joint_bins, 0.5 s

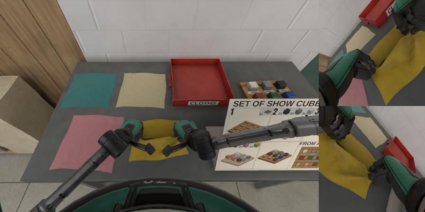R joints 66 45 -120 120 3 -61 98, 331 -83 31, 3 0 -100, 96 26 3, 0, tips 16 43 122, 23 56 126, 4 54 124, -12 50 122, -28 52 109. L joints -12 27 -34 120 -6 -60 32, 334 90 31, 3 0 -100, -97 24 -3, 0, tips 16 -43 122, 22 -56 125, 5 -55 124, -12 -51 122, -28 -53 110. Torso joints 392. Base. Head 0 54. Camera 79 0 621, 58 0 -82, 0 -100 0

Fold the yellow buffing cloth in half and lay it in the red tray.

131 129 128 132 131 127 127 0 128 128 128 128 127 128 128 127 128 128 128 128 128 127 128 128 129 129 132 129 124 127 0 128 128 128 128 128 128 128 128 128 128 128 128 128 128 128 128 128 128 128 128 128
